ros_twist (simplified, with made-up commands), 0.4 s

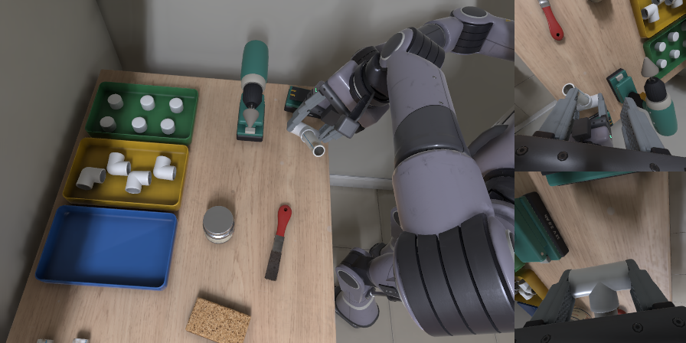R 427 213 67, 20 43 -88, -73 -53 -42, 64. L 364 283 238, 38 16 -91, 92 8 39, 56. Camera 174 639 757, 31 -35 -88, -66 -75 6

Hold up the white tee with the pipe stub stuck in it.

right_twist: {linear: {x: 0.008, y: 0.005, z: 0.004}, angular: {x: 0.12, y: 0.32, z: -0.62}}
right_gripper: {position: 0.054}
left_twist: {linear: {x: 0.004, y: -0.023, z: -0.066}, angular: {x: -0.23, y: 0.13, z: 0.17}}
left_gripper: {position: 0.056}
